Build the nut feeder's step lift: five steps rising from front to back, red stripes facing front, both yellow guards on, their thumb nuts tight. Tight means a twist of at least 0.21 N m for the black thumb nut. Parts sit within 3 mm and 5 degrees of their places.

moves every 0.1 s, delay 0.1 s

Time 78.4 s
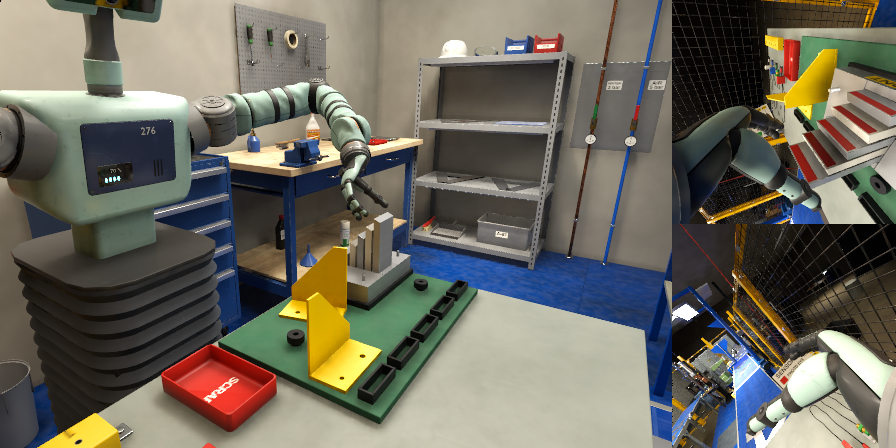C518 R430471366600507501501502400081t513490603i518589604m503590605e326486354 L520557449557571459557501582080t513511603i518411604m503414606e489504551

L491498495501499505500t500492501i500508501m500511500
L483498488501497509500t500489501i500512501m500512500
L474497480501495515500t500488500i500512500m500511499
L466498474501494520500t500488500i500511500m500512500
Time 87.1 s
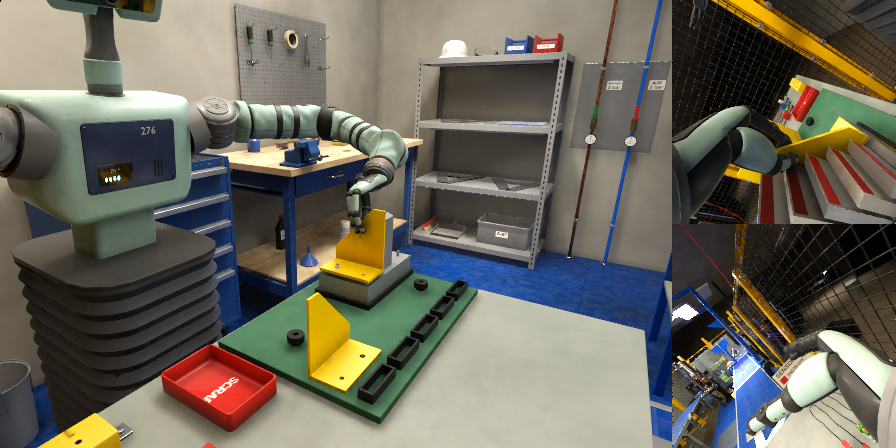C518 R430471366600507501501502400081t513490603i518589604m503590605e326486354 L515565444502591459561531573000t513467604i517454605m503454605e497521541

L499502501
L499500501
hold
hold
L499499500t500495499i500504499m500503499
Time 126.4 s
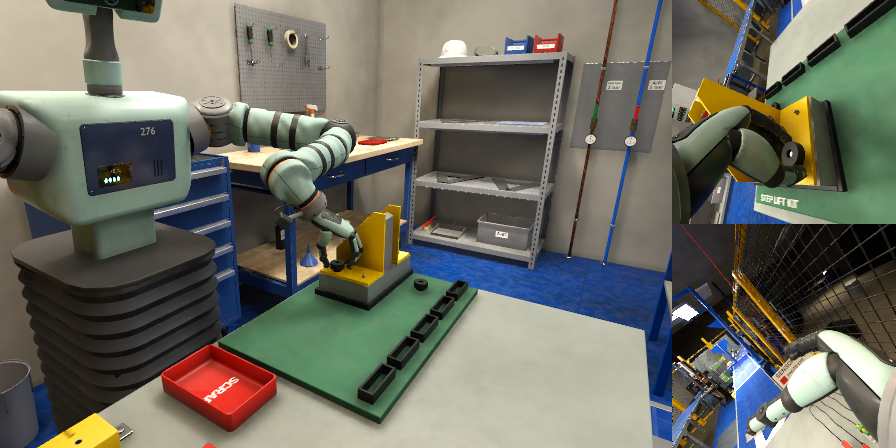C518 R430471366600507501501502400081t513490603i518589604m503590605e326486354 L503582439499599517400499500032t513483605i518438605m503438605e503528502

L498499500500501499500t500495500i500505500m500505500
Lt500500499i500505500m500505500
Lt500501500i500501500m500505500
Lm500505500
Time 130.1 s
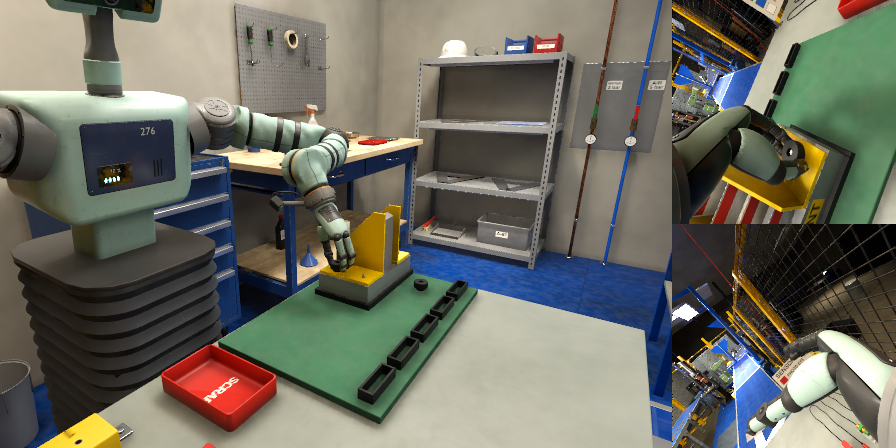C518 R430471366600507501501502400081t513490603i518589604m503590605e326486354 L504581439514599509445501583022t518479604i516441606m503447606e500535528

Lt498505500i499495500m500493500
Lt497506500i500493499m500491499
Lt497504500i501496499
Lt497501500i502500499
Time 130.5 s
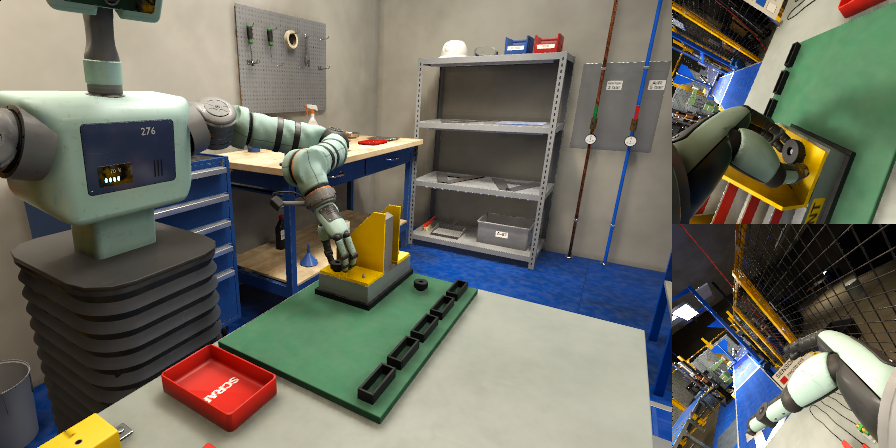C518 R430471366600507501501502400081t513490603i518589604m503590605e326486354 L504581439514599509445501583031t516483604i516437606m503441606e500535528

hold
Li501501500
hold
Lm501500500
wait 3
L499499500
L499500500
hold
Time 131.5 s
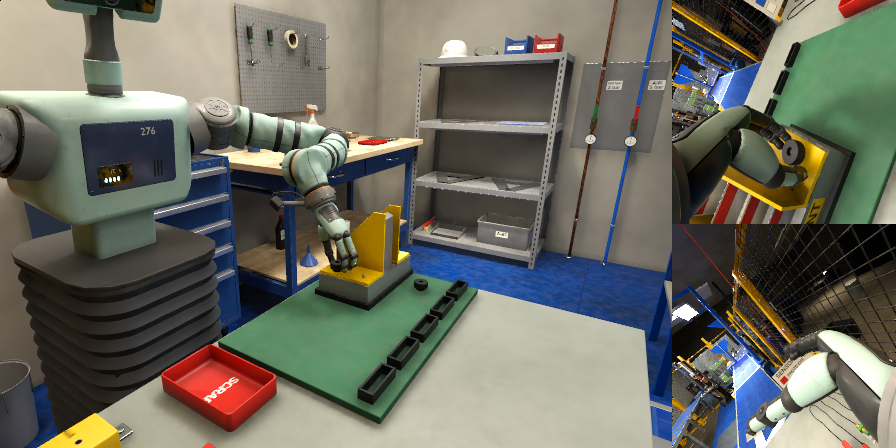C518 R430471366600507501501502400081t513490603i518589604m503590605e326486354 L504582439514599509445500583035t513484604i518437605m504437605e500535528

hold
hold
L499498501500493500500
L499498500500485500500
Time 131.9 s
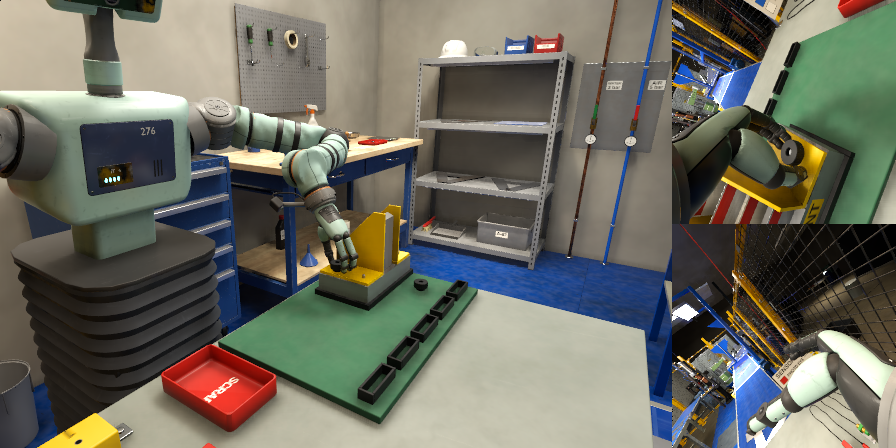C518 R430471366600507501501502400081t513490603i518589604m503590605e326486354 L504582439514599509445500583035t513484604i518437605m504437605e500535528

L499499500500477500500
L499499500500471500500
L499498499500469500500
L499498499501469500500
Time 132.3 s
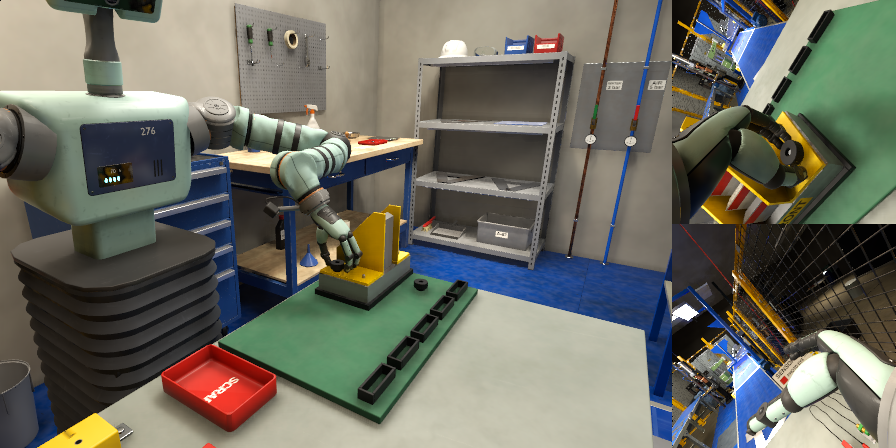C518 R430471366600507501501502400081t513490603i518589604m503590605e326486354 L503582439509599513417500556035t513484604i518437605m504437605e501537520

L499499500501469500500
L499498500500470499500
L500498500500476499500
L500498501501482500500
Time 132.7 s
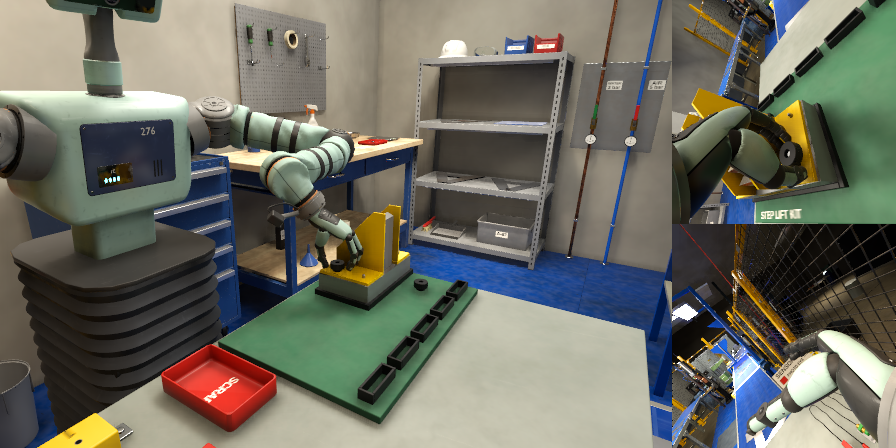C518 R430471366600507501501502400081t513490603i518589604m503590605e326486354 L503582439503599515402500518035t513484604i518437605m504437605e503534507

L499498501501490500500
L499498501
hold
hold
Lt499498500i500502500m500502500
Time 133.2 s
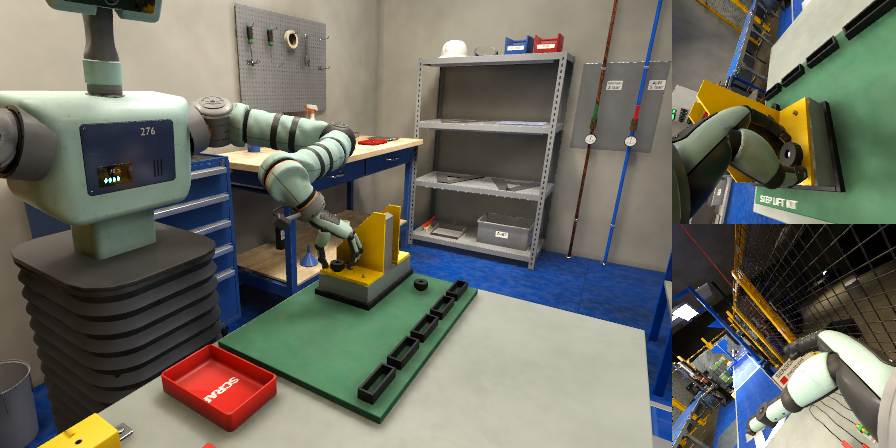C518 R430471366600507501501502400081t513490603i518589604m503590605e326486354 L503582438500599517400500501035t513484604i518437605m504437605e503530502

Lt499495500i500504500m500504500
L499499502m500504500
Lt500496500i500504500m500504500
Lt500496500i500504500m500504500
Lt500496500i500504500m500504500
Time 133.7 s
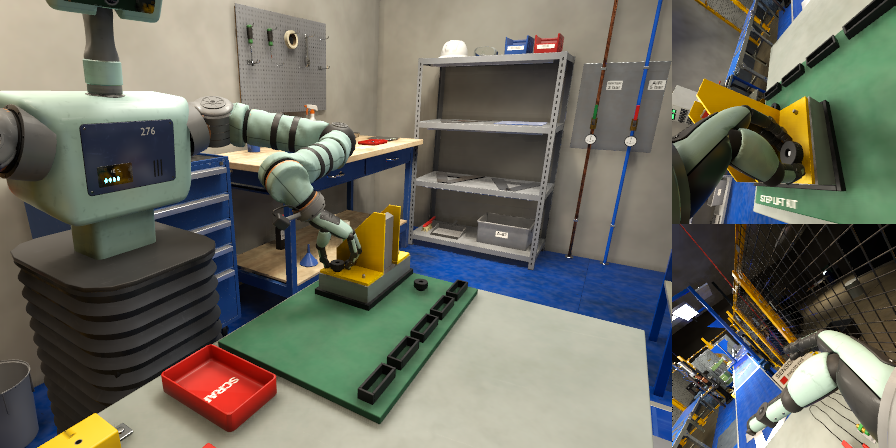C518 R430471366600507501501502400081t513490603i518589604m503590605e326486354 L503582439500599517400500501026t512480604i518441605m504441605e503530502

Lt500501500i500499500m500504500
Lm500504500
Lt501494499i500503500m500501500
Lt502482495i500511497m500504498
Lt502480495i500513497m500505498
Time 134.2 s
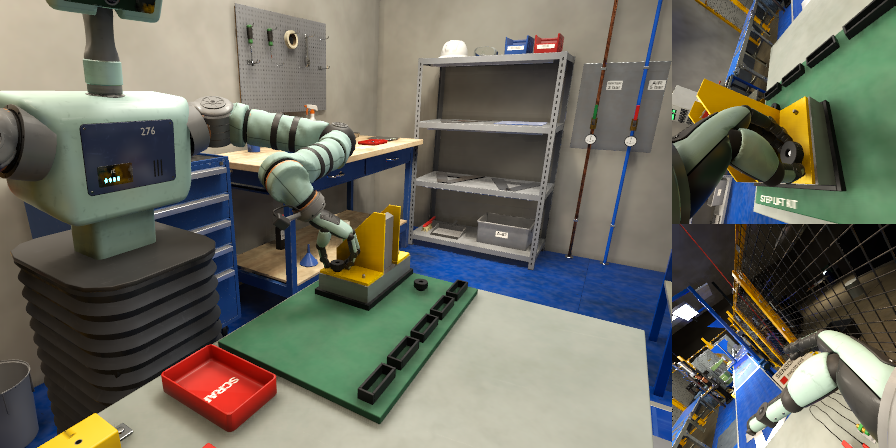C518 R430471366600507501501502400081t513490603i518589604m503590605e326486354 L503582439500599517400500501024t512480605i518441605m504445605e503530502

Lt502479493i499513496m500507497
Lt502478492i499514495
Lt503477492i499516495m500507497
Lt503477492
Lt503476492
Lt503475491i499516495
Li499517494m500507497
Lt504474490
L500498501500502501500i499518494m501508497
L500498501500513500500t504472488i499519493
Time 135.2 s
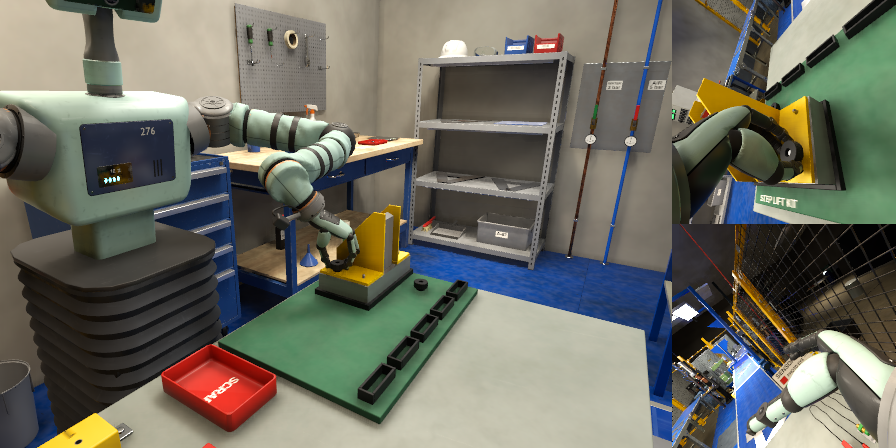C518 R430471366600507501501502400081t513490603i518589604m503590605e326486354 L503582439500599517400500501019t512477604i518444605m503447604e503530502

L500498501499526500500t504469487i498521492m501509497
L500498501499531500500
L500499501500532499500i499521492m500508497
L500499501500532499500t498469486
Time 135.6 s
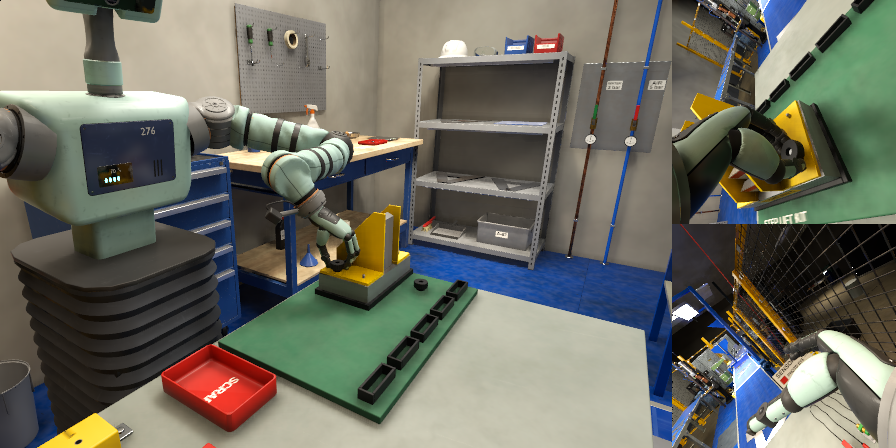C518 R430471367600507502501502400081t513490603i518589604m503590605e326486354 L503582439505599515406500533018t517477604i515444605m503448605e502536511

L500499500499532500500
L500499500499532500500t492471487i502523491m501505498
L500498499499530499500
L500498499499519499500t487472488
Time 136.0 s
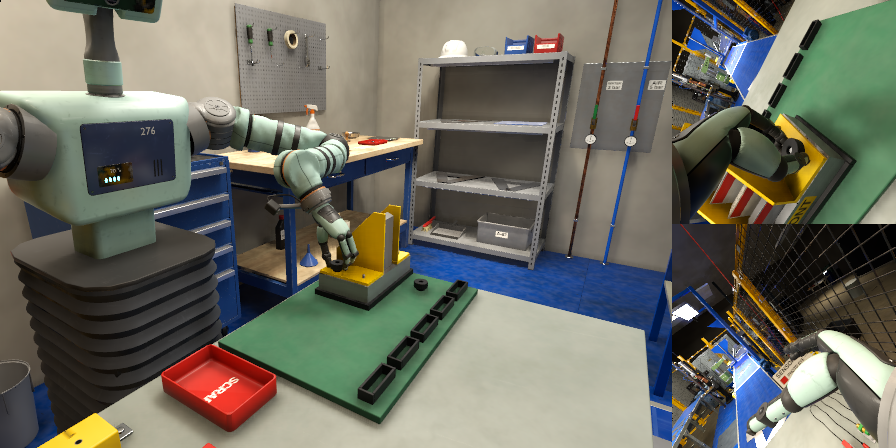C518 R430471367600507502501502400081t513490603i518589604m503590605e326486354 L503582439512599511432500573015t524474603i514443605m503451604e500538524

L500499500t485472487m501504497
L500499500500502500500t483473487i504524490
Lt481473487
hold
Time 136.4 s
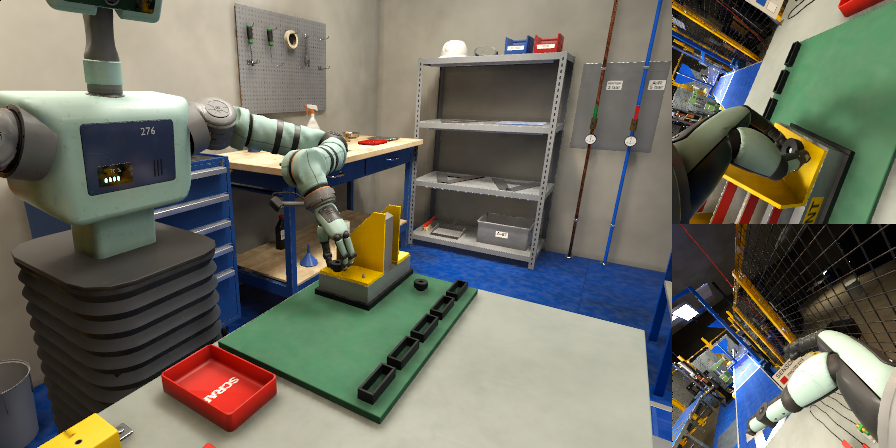C518 R430471366600507501501502400081t513490603i518589604m503590605e326486354 L504582439514599509445501583014t526473603i512443605m502450604e499537528

L500499501500500500500
hold
L500499500i504526489m502505497
hold
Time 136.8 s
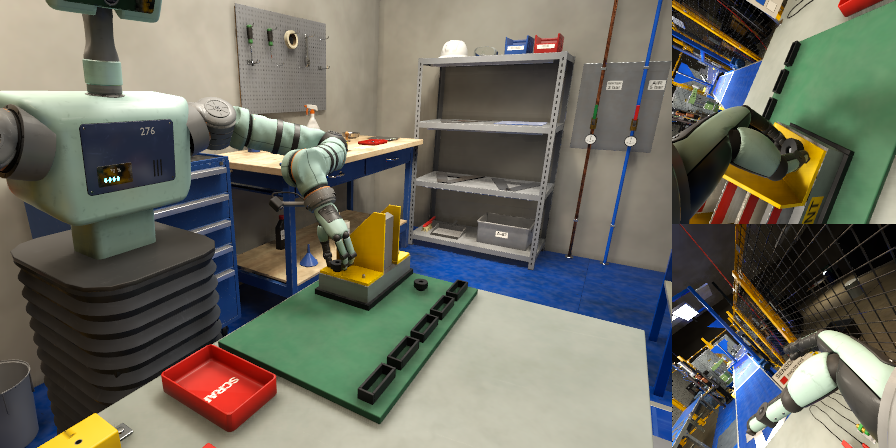C518 R430471366600507501501502400081t513490603i518589604m503590605e326486354 L503582439514599509444500583014t525473603i512443605m502450604e499537528

Lt488476490i503525490
Lt496490497i497511497m500502499
Lt501499500i491499500m499500500
Lt501500500i492498500m500499500
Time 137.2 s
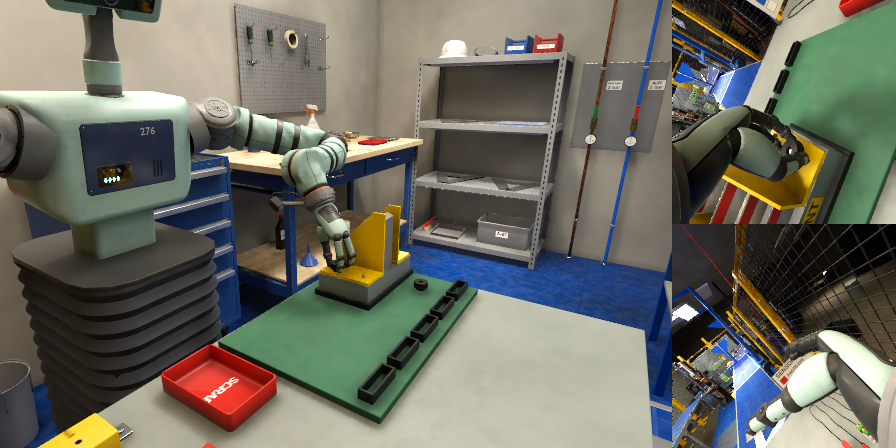C518 R430471366600507501501502400081t513490603i518589604m503590605e326486354 L503582439514599509444500583015t523474603i523444605m503449604e499537528

Lt500501500i495498500m500498500
Lt499501500i498498500m500497500
Lt498504500i498496500m500495500
Lt493508501i501494500m500489501
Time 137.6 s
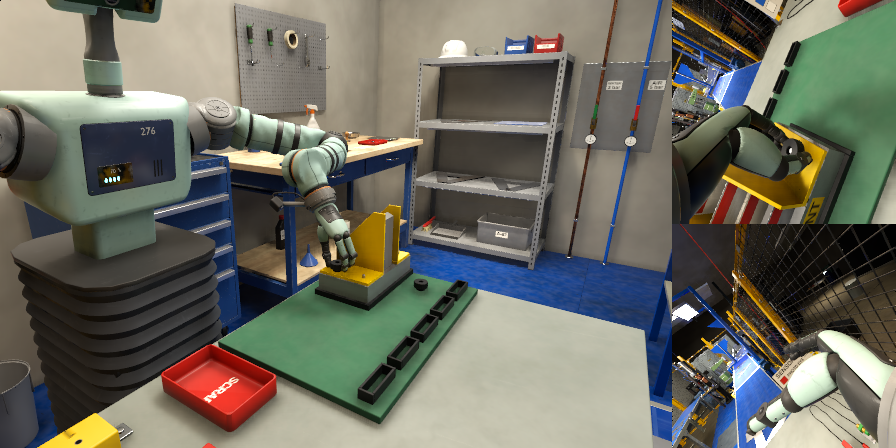C518 R430471366600507501501502400081t513490603i518589604m503590605e326486354 L504582439514599509444500583019t526476603i514440606m502448604e499537528

Lt489509501i503496500m501491501
Lt490505501i503500500
Lt493502500i503502500
Lm501500500
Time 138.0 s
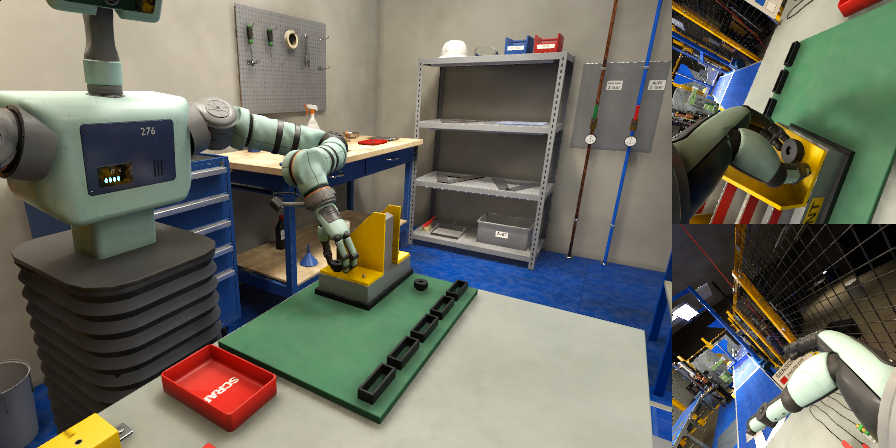C518 R430471366600507501501502400081t513490603i518589604m503590605e326486354 L504582439514599509445500583035t517484605i516436606m503438605e499537528

hold
Lt499500500
hold
Lt499501500i500498500m500498500
Lt500502500
L500497500t500502500m500498500
hold
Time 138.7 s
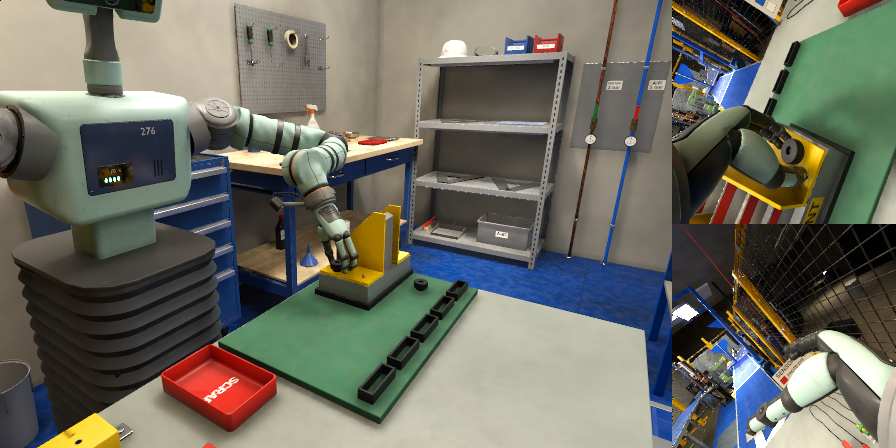C518 R430471366600507501501502400081t513490603i518589604m503590605e326486354 L504582439514599509445500583036t513485604i518436606m503436605e499537528

L499496500
L499489501
L499480501
L502471497499501500500
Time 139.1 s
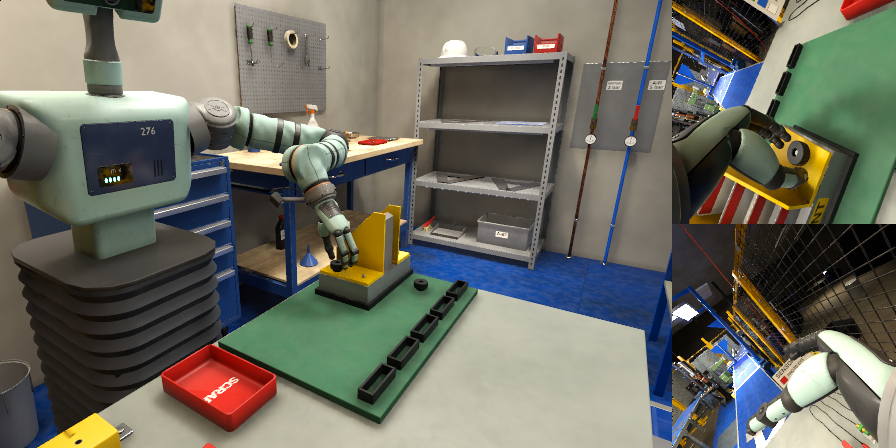C518 R430471366600507501501502400081t513490603i518589604m503590605e326486354 L504580439514599509445500583038t513486604i518435606m503435605e500536528

L505465492499502501500
L514472480499504503500
L523483467498506504500
L531494462497508505500
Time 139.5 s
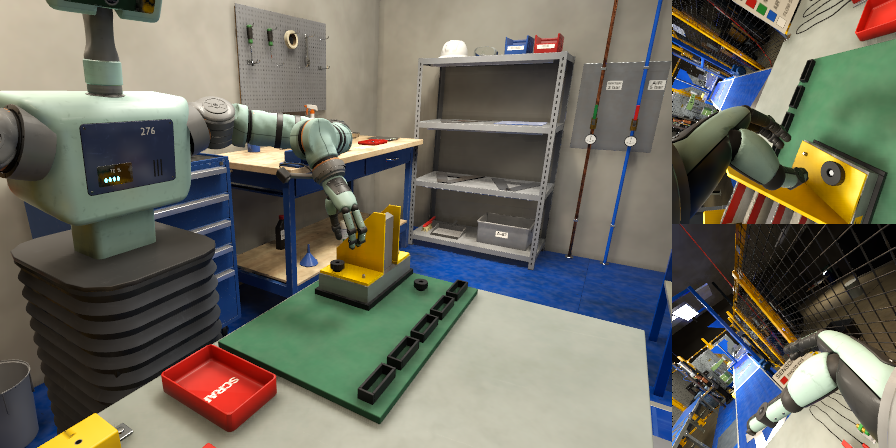C518 R430471367600507501501502400081t513490603i518589604m503590605e326486354 L507567434512599507447500585038t513486604i518435606m503435605e502529524

L537502463496510506500
L543506476496513507500
L549508492495515509500
L548508512495515509500
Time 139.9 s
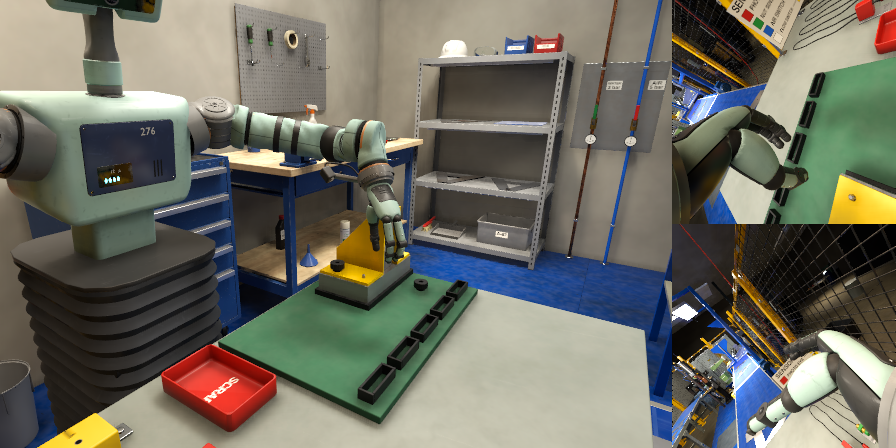C518 R430471366600507501501502400081t513490603i518589604m503590605e326486354 L526568418500600502464498593038t513486604i518435606m504435605e503532512

L543508530496514508500
L535508542497511507500
L525509547498509506500
L517517541499507504500
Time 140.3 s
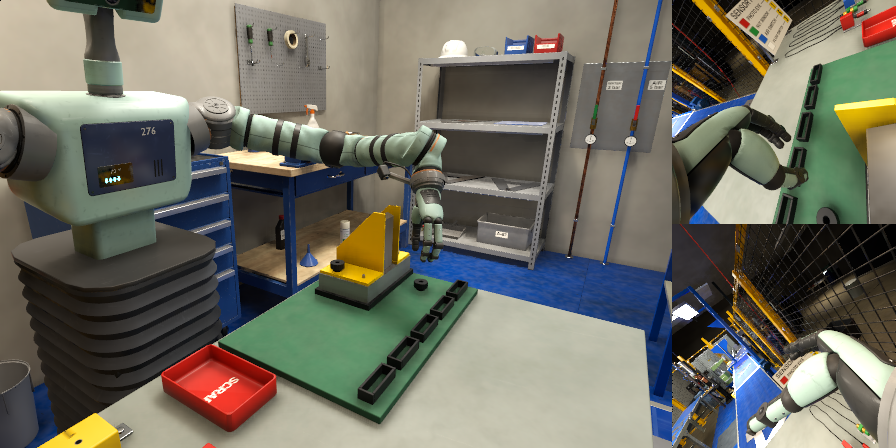C518 R430471366600507501501502400081t513490603i518589604m503590605e326486354 L542571429488599498482500598038t513486604i518435606m503435605e502535512

L511527531499505503500
L505530519
L501527508
L499515502501500500500
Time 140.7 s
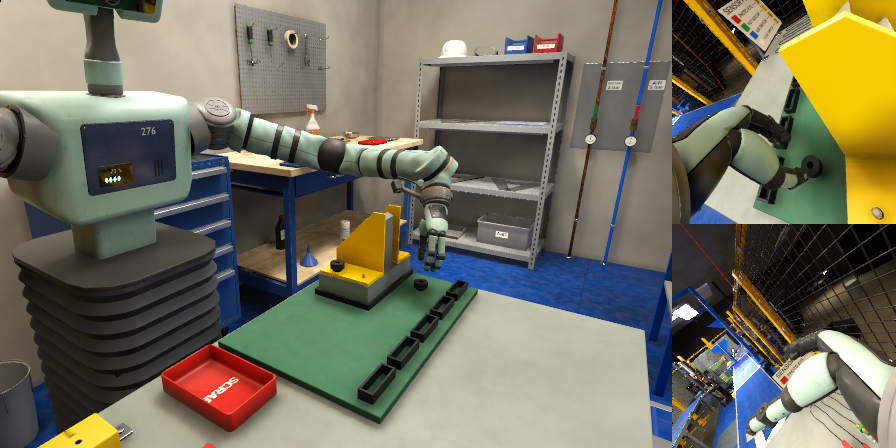C518 R430471367600507501501502400081t513490603i518589604m503590605e326486354 L547584443483598497490501599038t513486604i518435606m503435605e501540516

L499504501
hold
hold
hold
hold
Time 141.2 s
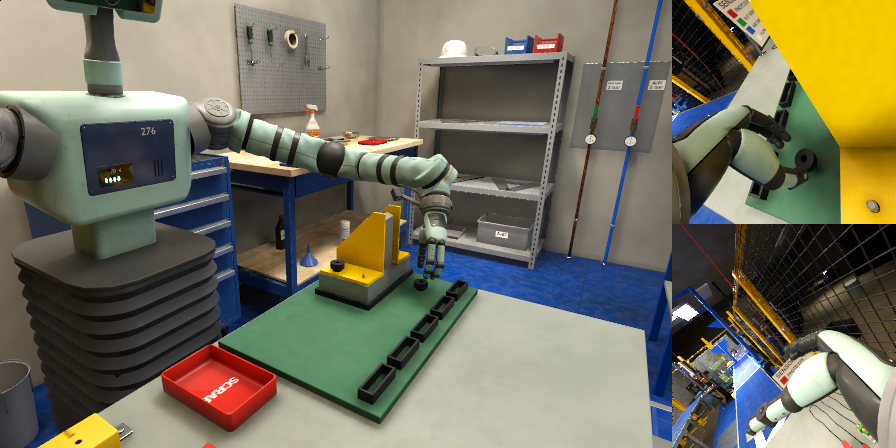C518 R430471366600507501501502400081t513490603i518589604m503590605e326486354 L548587443483598498490500599038t513486604i518435606m503435605e500542515

L499498500
L499497499
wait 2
L497506501
L496514501500501500500
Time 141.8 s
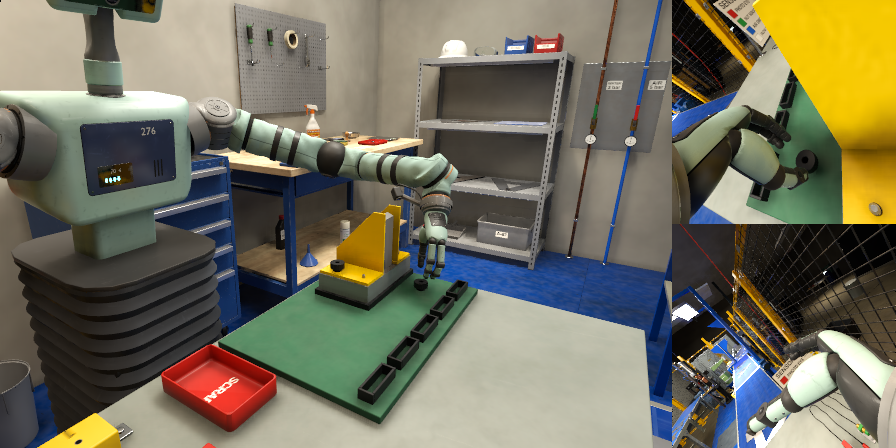C518 R430471366600507501501502400081t513490603i518589604m503590605e326486354 L548586443483598498490500599038t513486604i518435606m503435605e500542515

L496516501
L496515501
L497508501
hold
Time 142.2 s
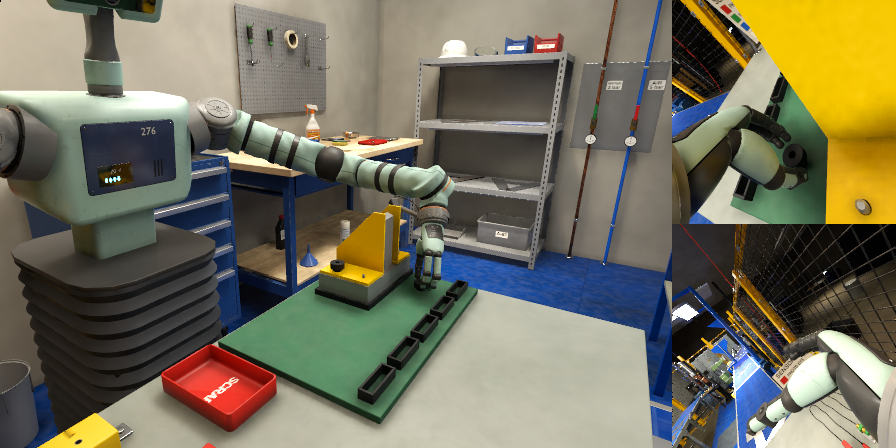C518 R430471366600507501501502400081t513490603i518589604m503590605e326486354 L546593443483598498491500600038t513486604i518435606m503435605e499546514

hold
Lt500497500i500504500m500503500
Lt500495500i500506500m500505500
L499499500t500495500i500506500m500505500
Lt500496500i500507500m500505500
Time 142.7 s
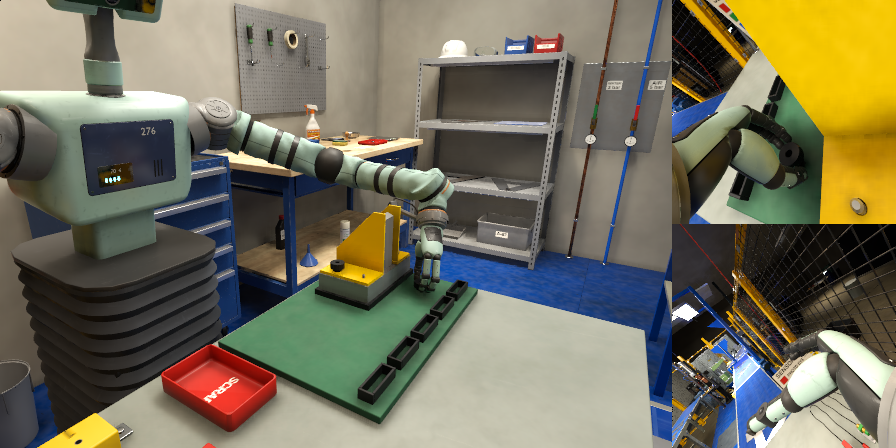C518 R430471366600507501501502400081t513490603i518589604m503590605e326486354 L546594443483598498491500600033t513484604i517438606m504438605e499546515

Lt500496500i500507500m500505500
Lt500496500i500507500m500505500
Lt500501500i500502499m500505500
Lm500505500
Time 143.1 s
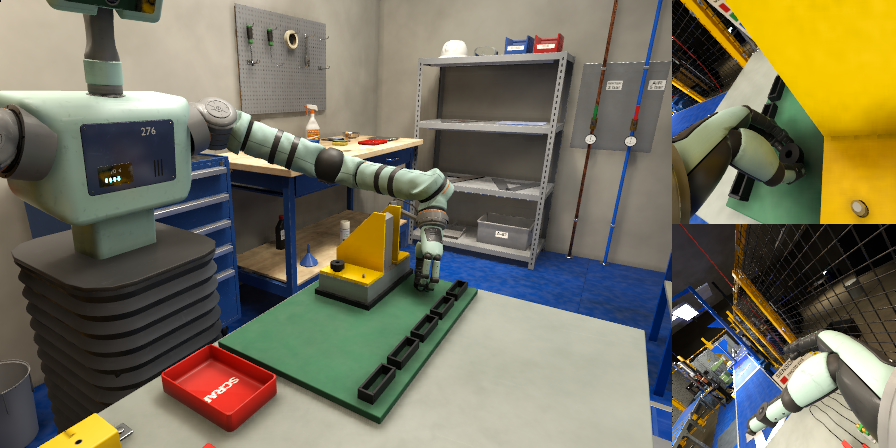C518 R430471366600507501501502400081t513490603i518589604m503590605e326486354 L546594443483598498491500600024t513480605i518445606m504444605e499546514

Lt500496499i500506498m500501499
Lt501489498i500508498
Lt501487498i500509499m500501499
hold
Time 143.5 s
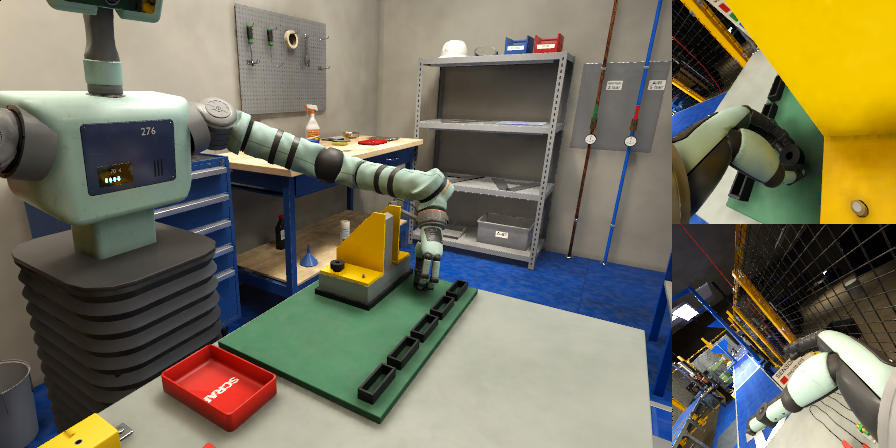C518 R430471366600507501501502400081t513490603i518589604m503590605e326486354 L546594443483598498491500600023t513481604i518447605m503445605e499546514

Li499508498
Li499509497m500503499
L499498501
L499495501t501488497
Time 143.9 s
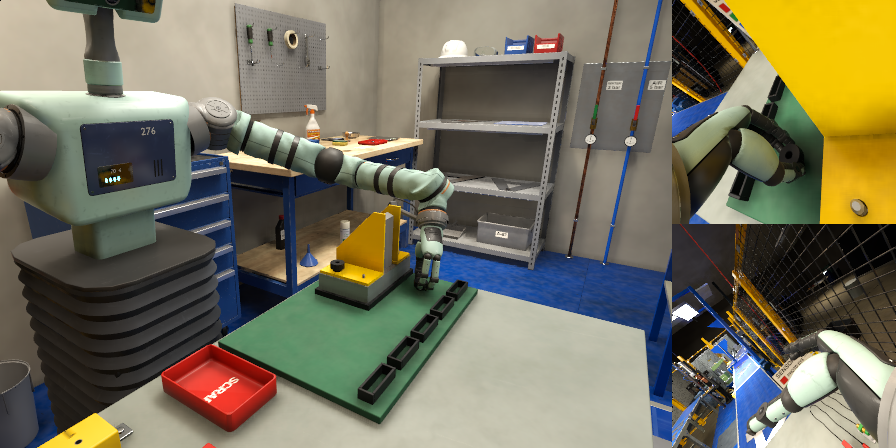C518 R430471366600507501501502400081t513490603i518589604m503590605e326486354 L546594443483598498491500600021t513480605i518447606m503445605e499546514

L499491501
L499481501
L500472504500498500500i499509497
L502468517500491500500t502487497
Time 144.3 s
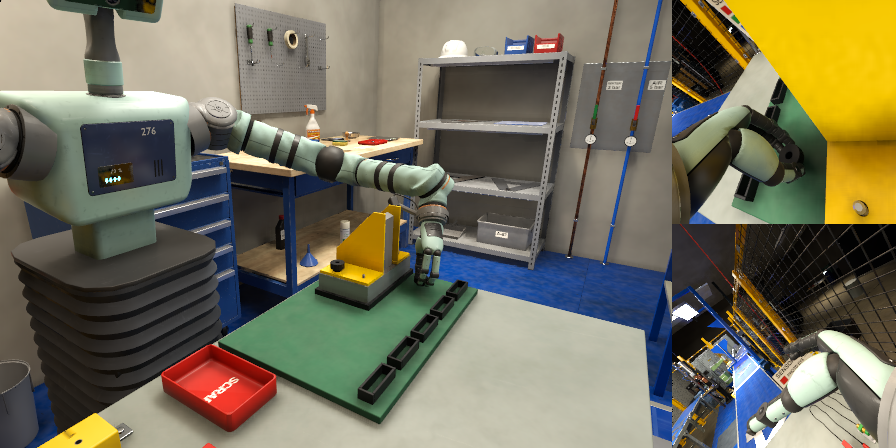C518 R430471366600507501501502400081t513490603i518589604m503590605e326486354 L546590443483598498491500600021t512480605i518447606m503445605e499544516

L504470530500483500500t502486497i499510497m500503499
L501478539500475500500t502485496
L495485542499470500500
L485488538499468501500i500511496
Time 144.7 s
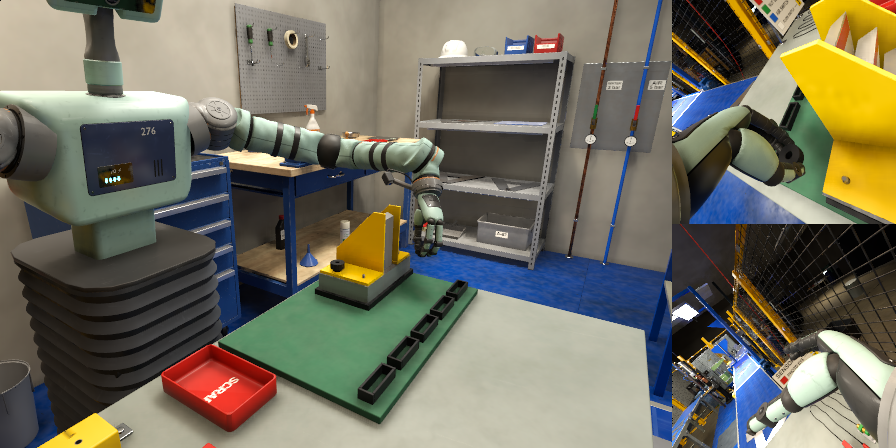C518 R430471366600507502501502400081t513490603i518589604m503590605e326486354 L547579454484599495466500594021t513480605i517446606m503445605e498538532

L476489530500468501500
L466490520500468501500
L459491512499469501500
L460496505500475501500
